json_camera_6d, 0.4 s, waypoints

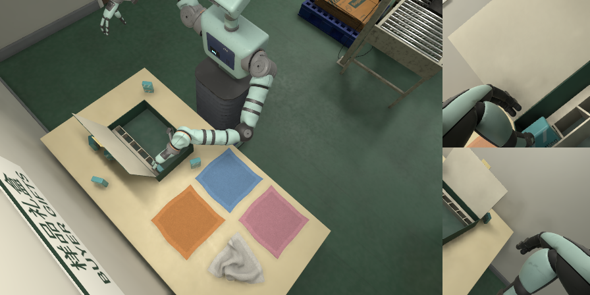R -482 -545 1150, -7 41 91, -69 64 -34, 81, tips 13 -10 103, 18 89 104, 3 90 105. L -295 76 1189, -35 44 83, 61 -56 56, 38, tips 12 -14 104, 18 -65 105, 3 -65 105. Base. Camera 1257, 7 -41 -91
{"right": {"position": [-0.482, -0.545, 1.150], "rotation": [0.722, 0.652, -0.234, -0.689, 0.641, -0.339], "gripper": 0.081, "thumb": [0.013, -0.010, 0.103], "index": [0.018, 0.089, 0.104], "middle": [0.003, 0.090, 0.105]}, "left": {"position": [-0.295, 0.076, 1.189], "rotation": [-0.709, -0.701, 0.078, 0.613, -0.558, 0.559], "gripper": 0.038, "thumb": [0.012, -0.014, 0.104], "index": [0.018, -0.065, 0.105], "middle": [0.003, -0.065, 0.105]}, "base": [0.000, 0.000, 0.000]}

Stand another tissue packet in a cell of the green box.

{"right": {"position": [-0.482, -0.545, 1.150], "rotation": [0.722, 0.652, -0.233, -0.689, 0.641, -0.339], "gripper": 0.081, "thumb": [0.013, -0.010, 0.103], "index": [0.018, 0.089, 0.104], "middle": [0.003, 0.090, 0.105]}, "left": {"position": [-0.236, 0.063, 1.191], "rotation": [-0.896, -0.436, -0.082, 0.293, -0.721, 0.628], "gripper": 0.039, "thumb": [0.013, -0.013, 0.104], "index": [0.018, -0.065, 0.105], "middle": [0.003, -0.066, 0.105]}, "base": [0.000, 0.000, 0.000]}
